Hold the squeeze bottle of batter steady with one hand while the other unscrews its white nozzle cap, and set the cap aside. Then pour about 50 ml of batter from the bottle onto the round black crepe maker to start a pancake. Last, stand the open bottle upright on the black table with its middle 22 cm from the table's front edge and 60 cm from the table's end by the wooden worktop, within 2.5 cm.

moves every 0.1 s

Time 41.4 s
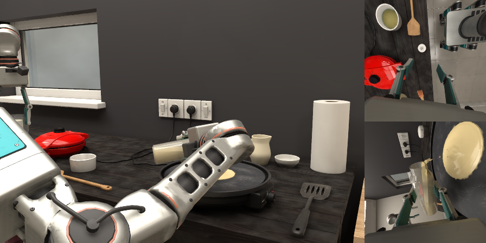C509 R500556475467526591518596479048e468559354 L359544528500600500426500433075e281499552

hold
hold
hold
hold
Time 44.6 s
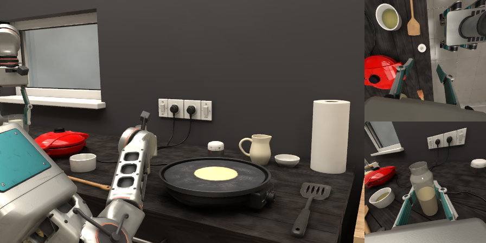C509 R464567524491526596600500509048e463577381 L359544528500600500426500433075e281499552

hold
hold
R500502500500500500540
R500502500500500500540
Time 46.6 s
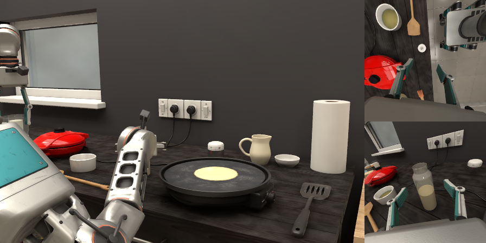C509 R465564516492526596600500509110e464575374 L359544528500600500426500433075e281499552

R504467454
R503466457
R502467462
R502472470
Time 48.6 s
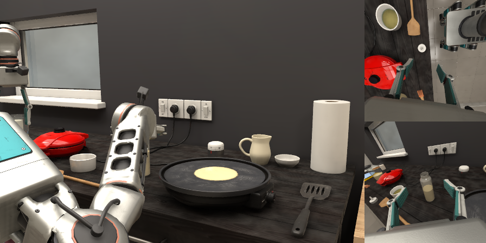C509 R467548496491526596600500509110e467562355 L359544528500600500426500433075e281499552

hold
hold
hold
hold
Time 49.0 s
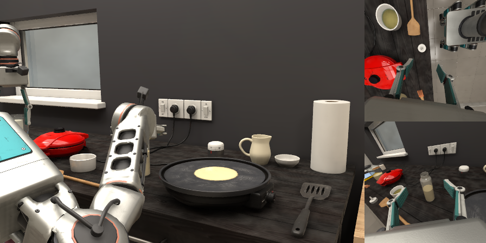C509 R467548496491526596600500509110e467562355 L359544528500600500426500433075e281499552

done
